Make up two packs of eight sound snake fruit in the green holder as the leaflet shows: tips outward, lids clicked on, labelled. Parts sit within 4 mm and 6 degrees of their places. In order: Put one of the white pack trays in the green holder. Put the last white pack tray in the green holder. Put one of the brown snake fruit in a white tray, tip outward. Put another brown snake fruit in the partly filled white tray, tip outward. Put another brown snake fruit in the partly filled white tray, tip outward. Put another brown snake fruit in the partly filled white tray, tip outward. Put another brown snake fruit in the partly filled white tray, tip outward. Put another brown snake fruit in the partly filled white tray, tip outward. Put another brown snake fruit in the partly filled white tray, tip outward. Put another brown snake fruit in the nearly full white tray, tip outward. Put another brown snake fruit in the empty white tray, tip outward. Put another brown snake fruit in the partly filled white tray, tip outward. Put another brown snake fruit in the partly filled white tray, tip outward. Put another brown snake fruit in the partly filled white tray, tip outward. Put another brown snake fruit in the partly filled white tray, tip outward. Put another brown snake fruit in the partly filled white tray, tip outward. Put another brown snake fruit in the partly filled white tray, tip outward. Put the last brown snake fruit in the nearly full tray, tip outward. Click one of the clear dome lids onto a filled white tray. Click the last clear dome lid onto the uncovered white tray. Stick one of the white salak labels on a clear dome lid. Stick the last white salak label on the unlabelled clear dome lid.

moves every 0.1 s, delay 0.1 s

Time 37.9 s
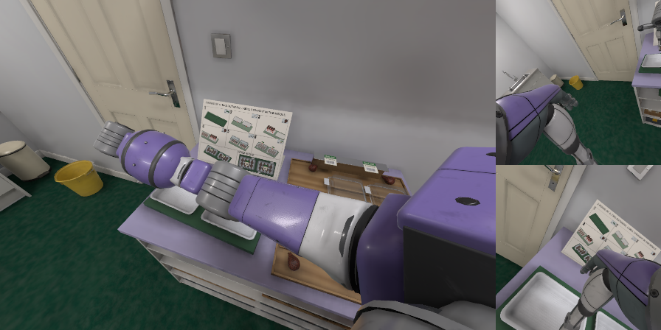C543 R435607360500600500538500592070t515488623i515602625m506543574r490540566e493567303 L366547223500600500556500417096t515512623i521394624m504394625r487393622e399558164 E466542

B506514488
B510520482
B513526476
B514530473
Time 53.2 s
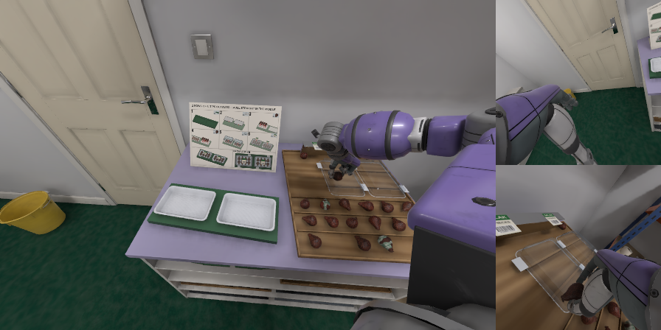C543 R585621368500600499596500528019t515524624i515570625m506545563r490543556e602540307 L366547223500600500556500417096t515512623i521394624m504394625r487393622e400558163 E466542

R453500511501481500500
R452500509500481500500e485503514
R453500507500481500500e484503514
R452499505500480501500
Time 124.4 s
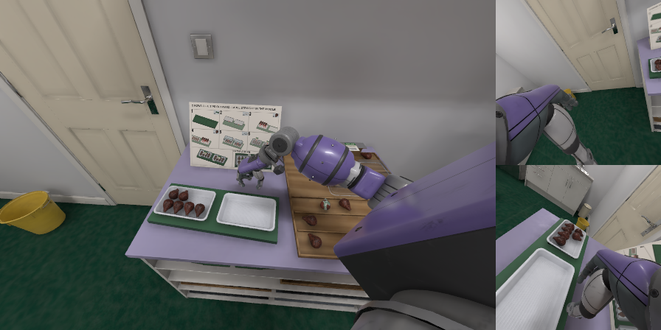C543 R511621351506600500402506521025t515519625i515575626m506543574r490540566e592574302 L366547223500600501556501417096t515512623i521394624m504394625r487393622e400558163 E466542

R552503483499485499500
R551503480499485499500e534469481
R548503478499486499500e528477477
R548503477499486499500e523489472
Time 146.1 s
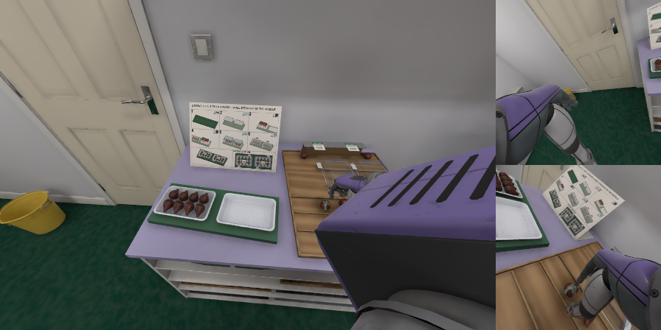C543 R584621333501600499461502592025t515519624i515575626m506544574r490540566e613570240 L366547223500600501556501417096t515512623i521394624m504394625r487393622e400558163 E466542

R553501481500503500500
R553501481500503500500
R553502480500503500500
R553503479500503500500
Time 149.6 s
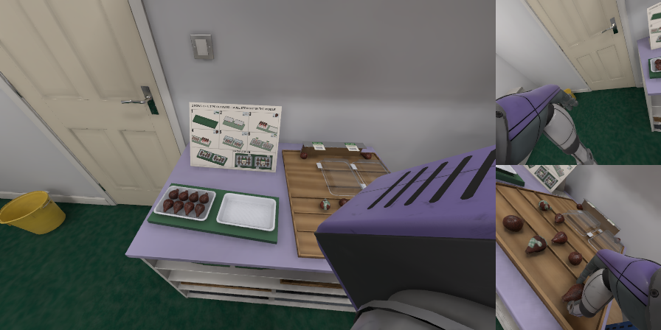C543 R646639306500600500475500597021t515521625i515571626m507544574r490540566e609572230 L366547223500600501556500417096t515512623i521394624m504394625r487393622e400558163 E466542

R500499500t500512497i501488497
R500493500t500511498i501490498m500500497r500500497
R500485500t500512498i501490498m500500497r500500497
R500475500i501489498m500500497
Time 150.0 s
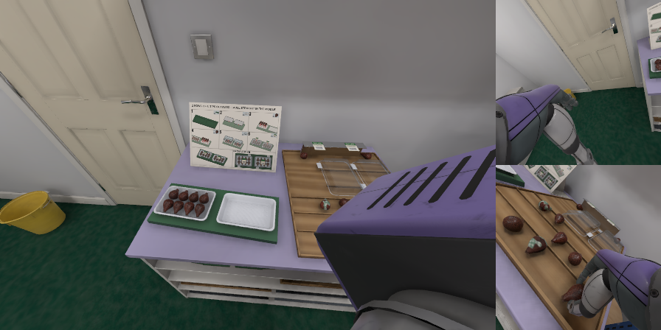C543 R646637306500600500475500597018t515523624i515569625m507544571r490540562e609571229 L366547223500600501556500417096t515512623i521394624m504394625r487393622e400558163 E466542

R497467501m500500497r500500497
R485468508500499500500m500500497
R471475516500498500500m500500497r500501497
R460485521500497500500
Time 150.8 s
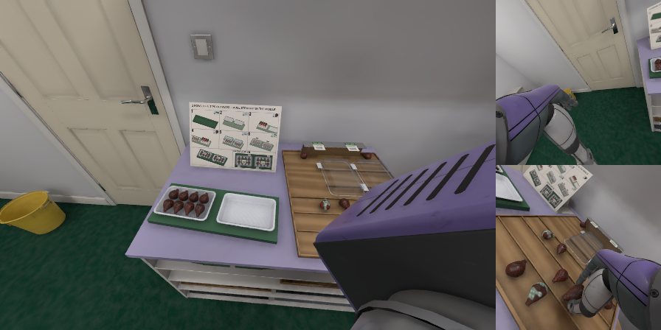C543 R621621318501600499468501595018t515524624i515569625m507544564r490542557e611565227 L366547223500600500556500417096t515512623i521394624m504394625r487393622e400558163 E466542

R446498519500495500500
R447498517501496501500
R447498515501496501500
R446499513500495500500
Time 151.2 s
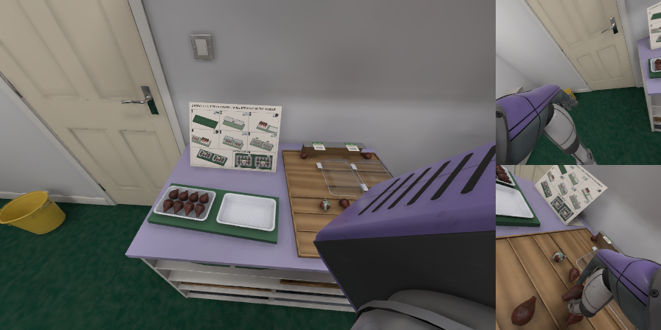C543 R599620326501600500462500593018t515524624i515569625m507545563r490542556e613567232 L366547223500600500556500417096t515512623i521394624m504394625r487393622e400558163 E466542

R444499511500495500500
R443500510500495501500
R443500508500495501500
R444500505500495500500
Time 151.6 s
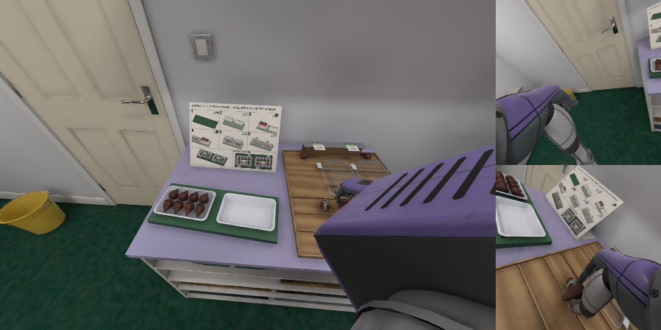C543 R575620331501600499456501590018t515524624i515569625m507545563r490542556e613571243 L366547223500600500556500417096t515512623i521394624m504394625r487393622e400558163 E466542

R444500503500496500500
R443501502500496501500
R443502500500495501500
R444502498500495500500
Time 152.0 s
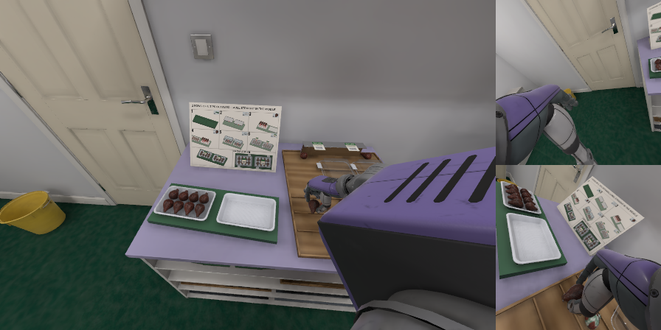C543 R550621333501600499450501587018t515524624i515569625m507545563r490542556e609578257 L366547223500600500556500417096t515512623i521394624m504394625r487393622e400558163 E466542

R445502496500496500500
R444502494500496501500
R447502493500495501500
R457502493500496501500
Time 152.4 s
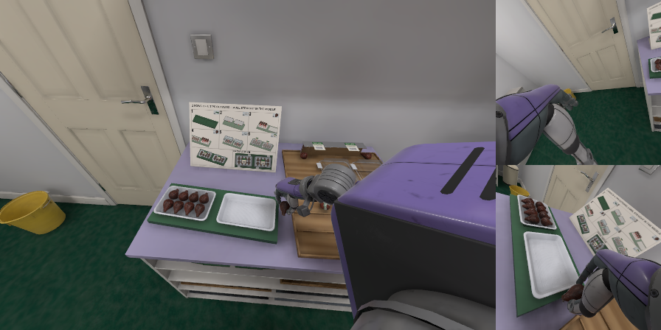C543 R527622331501600499445501583018t515524624i515569625m507545563r490542556e600586271 L366547223500600500556500417096t515512623i521394624m504394625r487393622e400558163 E466542

R470502495500497500500
R485501497t499511497i502489497r500501499
R495500499
R500500499500500501500
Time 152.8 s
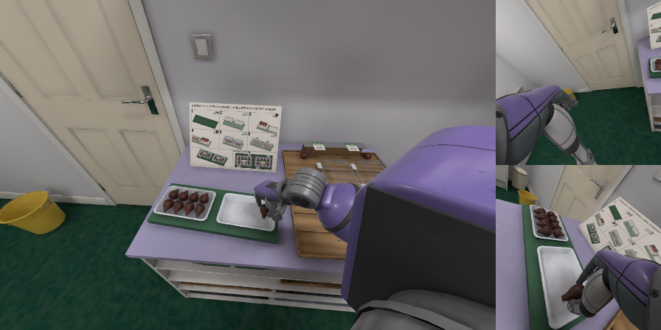C543 R516622329501600500442501581018t515524624i515569625m507545563r490543556e595590276 L366547223500600500556500417096t515512623i521394624m504394625r487393622e400558163 E466542

hold
hold
R500511501
R500521502
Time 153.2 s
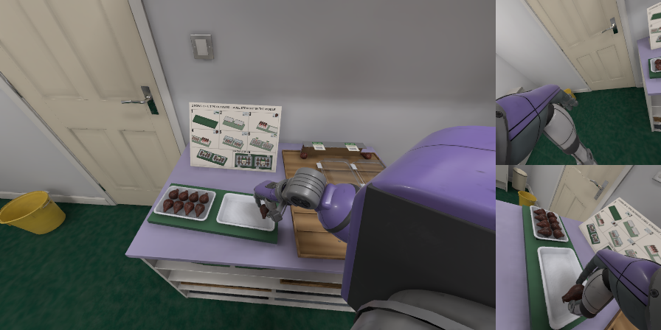C543 R516623329500600500442500581018t514523624i515569625m507545563r490543556e595590275 L366547223500600501556500417096t515512623i521394624m504394625r487393622e400558163 E466542

R500525502499500500500
R500522502
R501518501
R501513500
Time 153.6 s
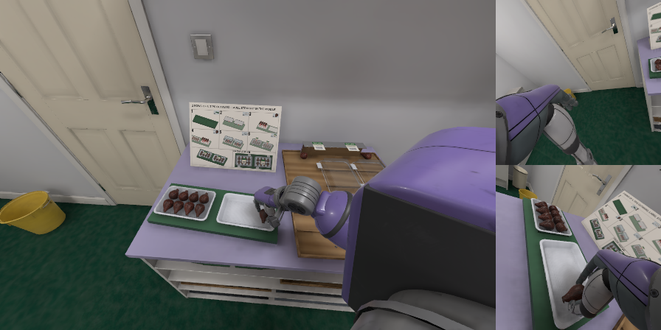C543 R516633330501600499442501581018t514523624i515569625m507545563r490543556e594592272 L366547223500600501556500417096t515512623i521394624m504394625r487393622e400558163 E466542

R500511500
R500510500t501512498i501490498
R500506500
hold
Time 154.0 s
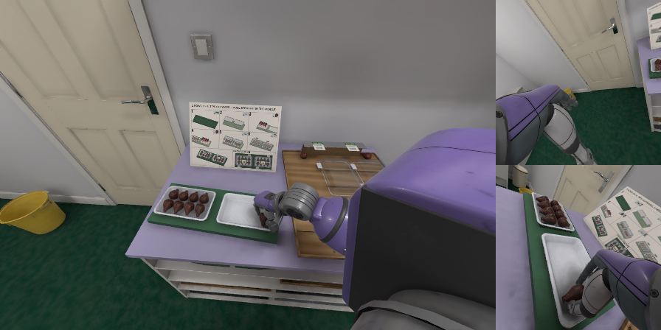C543 R516637330500600499442501581018t514523624i515569625m507545563r490543556e594593271 L366547223500600501556500417096t515512623i521394624m504394625r487393622e400558163 E466542

hold
hold
Rt501506499i501495499
Rt499500500i500499500
Rt500499500i500501500
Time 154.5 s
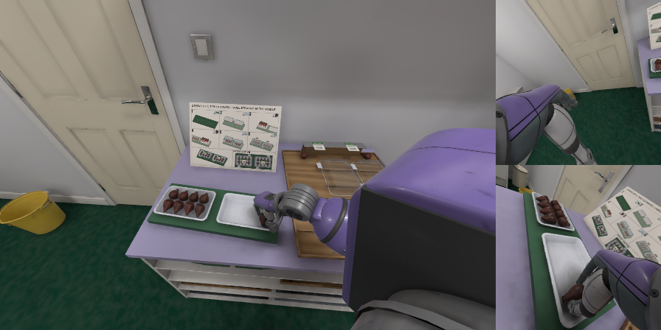C543 R516637330500600499442501581019t514523624i515569625m507545563r490543556e594593271 L366547223500600501556500417096t515512623i521394624m504394625r487393622e400558164 E466542

Rt500498500i500502500
Rt500498500i500502500
Rt500498500i500502500
Rt500498500i500502500
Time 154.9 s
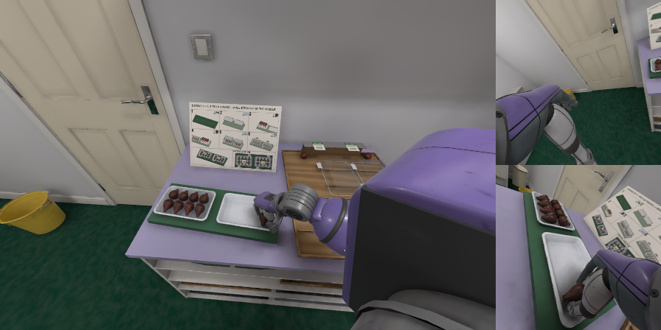C543 R516637330500600499442501581023t514520624i515572625m507545563r490543556e594593270 L366547223500600501556500417096t515512623i521394624m504394625r487393622e400558163 E466542

Rt500499500m500500501
R500497500m500499505r500498505
R500492500t501500500i500501500m500500506r500499505
R500485500m500500506r500499505
R500478500m500500506r500499505
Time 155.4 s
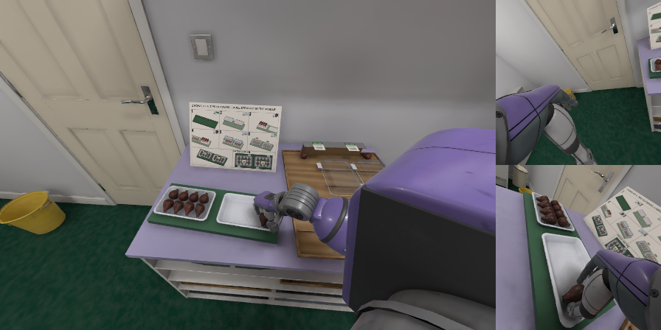C543 R516635330500600499442501581024t514519624i515574625m507544568r490542560e594592271 L366547223500600501556500417096t515512623i521394624m504394625r487393622e400558163 E466542

R504473505r500499505
R512470512m499499503r500499504
R524476521
R534487528m500500501
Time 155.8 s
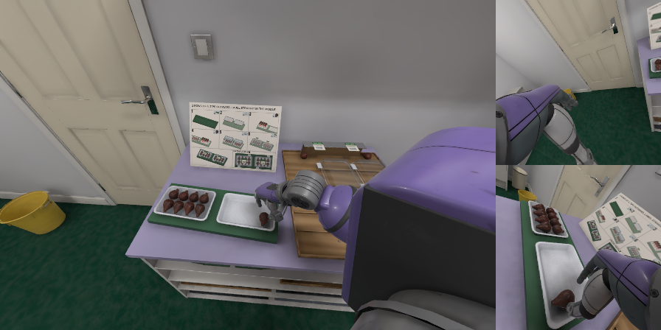C543 R520623333500600499442501581024t515519624i515574625m506543573r490541565e599587276 L366547223500600501556500417096t515512623i521394624m504394625r487393622e400558163 E466542

R540495530
R544497530
R546498527e515485492
R548498524
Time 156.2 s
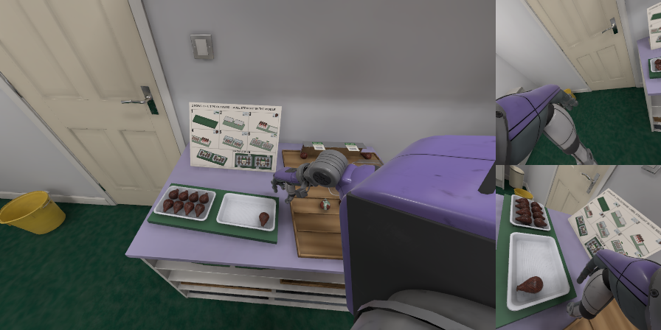C543 R537621346500600499442501581024t515519624i515574625m507544574r490541566e606578275 L366547223500600501556501417096t515512623i521394624m504394625r487393622e400558163 E466542

R550499519
R552499514
R552500507
R553501502
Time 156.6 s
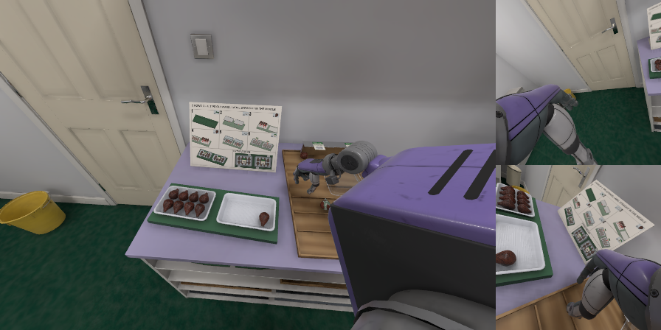C543 R559620353500600499442501581024t515519624i515574625m507544574r490541566e611573269 L366547223500600501556501417096t515512623i521394624m504394625r487393622e400558163 E466542

R552501496
R551502491
R551502485500501499500
R549503480
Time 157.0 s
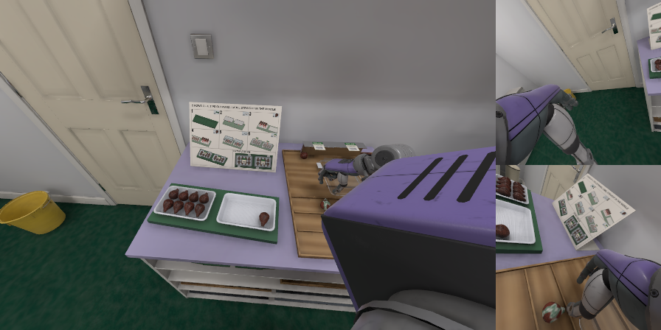C543 R581621350500600499442501581024t515519624i515574625m507544574r490541566e613572259 L366547223500600501556501417096t515512623i521394624m504394625r487393622e400558163 E466542

R547503475
R545503471
R541503470500500500500
R541504467
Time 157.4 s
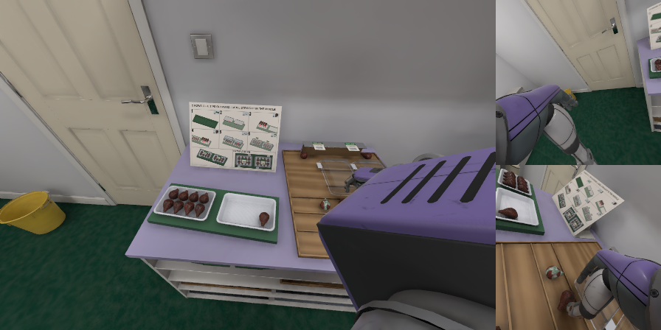C543 R601622339500600500442500582024t515519624i515574625m507544574r490541566e613572246 L366547223500600501556501417096t515512623i521394624m504394625r487393622e400558163 E466542

R533504470
R524503477
R514502487
R506501494
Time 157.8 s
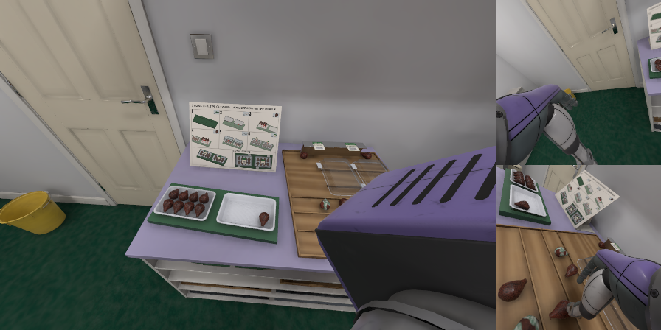C543 R613623328500600500443500582024t515519624i515574625m507544574r490541566e612572239 L366547223500600501556501417096t515512623i521394624m504394625r487393622e400558163 E466542

hold
hold
R500510501t500497500i500503500
R500519501t500496500
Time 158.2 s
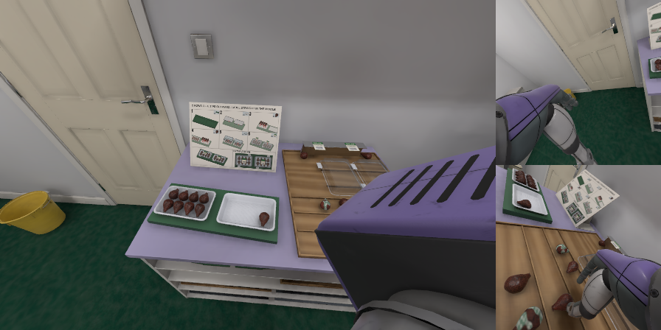C543 R614623327500600499442501582024t515519624i515574625m507544574r490541566e612572239 L366547223500600501556500417096t515512623i521394624m504394625r487393622e400558163 E466542

R500524501i500503500
R500524501
R500521500
R500516500
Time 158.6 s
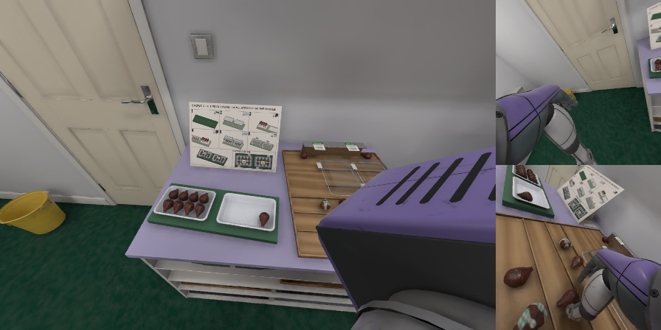C543 R614634327500600499442501582030t515516624i515578625m507544574r490541566e609576240 L366547223500600501556500417096t515512623i521394624m504394625r487393622e400558163 E466542

R501512500
R500510500
R500507500
hold
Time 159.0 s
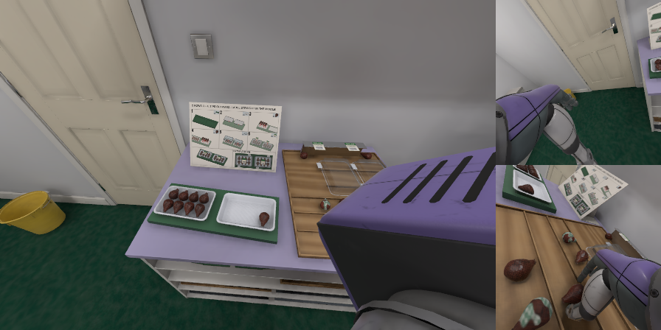C543 R614639327500600499442501582030t515516624i515578625m507544574r490541566e608578241 L366547223500600501556500417096t515512623i521394624m504394625r487393622e400558163 E466542

R500500500
hold
Rt500504500i500497500
Rt500506500i500495500
Ri500495500
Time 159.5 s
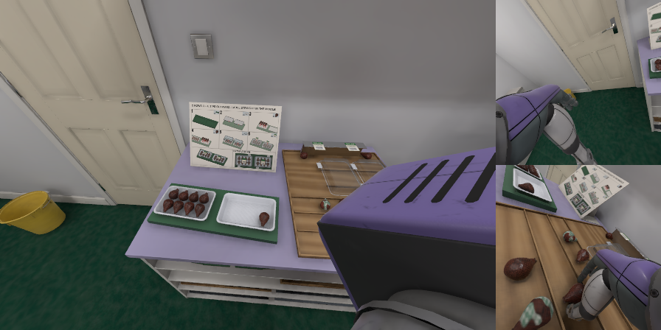C543 R614639327500600499443501582025t515519624i515575625m507544574r490541566e608578241 L366547223500600501556500417096t515512623i521394624m504394625r487393622e400558163 E466542

Rt500504500i500495500
Rt500504500i500495500
Ri500498500
Rt500502499i500497499
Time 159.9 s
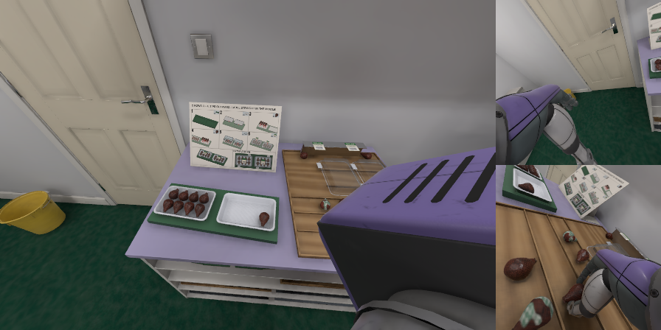C543 R614639327500600499443501582021t515522624i515572626m507544574r490541566e608578241 L366547223500600501556500417096t515512623i521394624m504394625r487393622e400558163 E466542

Rt501506499i501493499m500500498r500500498
Rt501510498i502488498m500500497r500500497
Rm500500497
R500499500t500512498i501489498m500500497r500500497
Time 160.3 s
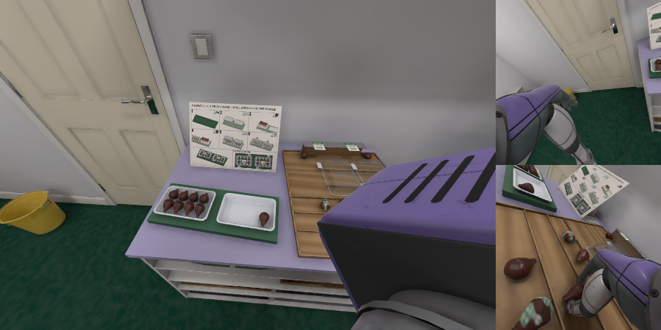C543 R614639327500600499443501582019t515523624i516570625m507544571r490541563e608578241 L366547223500600501556500417096t515512623i521394624m504394625r487393622e400558163 E466542

R500494500m500500497r500500497
R500486500m500500497
R500477500i501489497m500500497r500500497
R498470501
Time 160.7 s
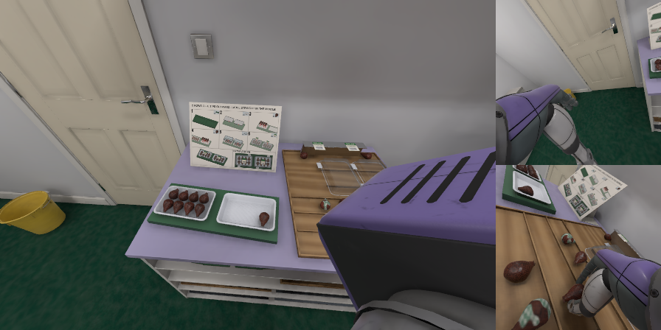C543 R614633327500600499443501582018t515524624i515570625m507544568r490541560e610576240 L366547223500600501556500417096t515512623i521394624m504394625r487393622e400558163 E466542

R489468505m500500497r500501497
R477472510
R465483515m500500497
R456491518m500501498r500501499
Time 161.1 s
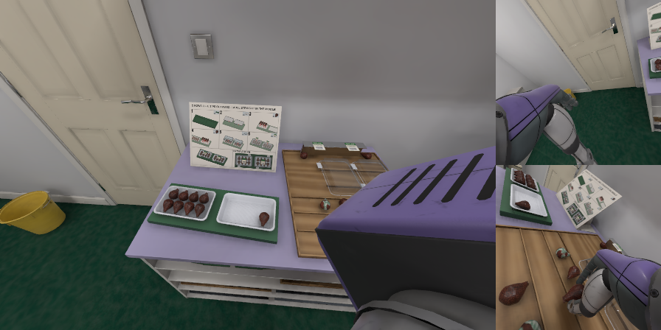C543 R606622331501600499443501582018t515523624i515569625m507544565r490542557e612572241 L366547223500600501556500417096t515512623i521394624m504394625r487393622e400558163 E466542

R450496519
R449497517
R449497513
R449497511
